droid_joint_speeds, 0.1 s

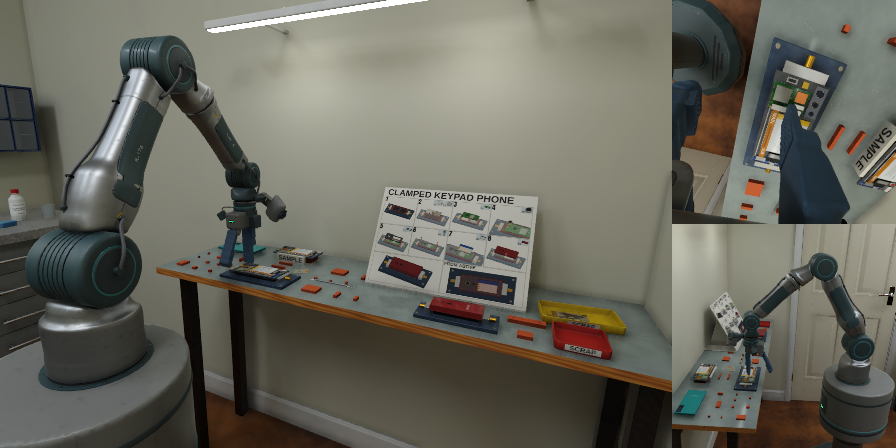R joints -8 25 110 -1 44 98, 527 65 58, 0 -1 -100, 100 1 0, 85. Torso joints 29. Base. Camera -332 -635 405, 88 42 -22, 43 -90 1

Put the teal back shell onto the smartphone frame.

[-0.07, 0.05, -0.24, 0.00, 0.21, -0.87, 0.06, 0.000, 0.000, 0.000, 0.00]
